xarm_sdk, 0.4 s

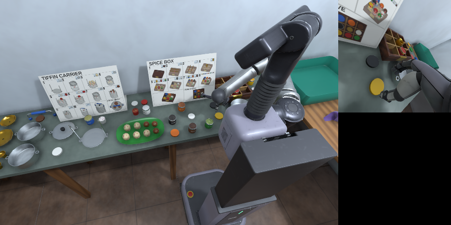R 364 -73 93, 0 0 -100, 60 -80 0, 55, tips 12 5 104, 20 73 105, 6 73 105, -8 34 55. Base. Camera -264 340 916, 62 -11 -78, -20 -98 -2
arm.set_servo_cartesian([363.8, -73.4, 92.6, -180.0, -0.1, 36.9])
arm.set_gripper_position(576)
arm.move_thumb(12.2, 5.4, 104.2)
arm.move_index(20.2, 72.6, 105.2)
arm.move_middle(5.7, 72.6, 105.1)
arm.move_ring(-8.2, 33.9, 55.2)
base.move(0.0, 0.0, 0.0)

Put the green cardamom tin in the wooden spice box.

arm.set_servo_cartesian([307.5, -1.7, 88.2, -179.7, 0.0, 40.0])
arm.set_gripper_position(579)
arm.move_thumb(12.3, 5.9, 104.2)
arm.move_index(20.2, 72.0, 105.2)
arm.move_middle(5.6, 72.0, 105.1)
arm.move_ring(-8.2, 34.1, 54.9)
base.move(-0.1, 0.0, 0.0)
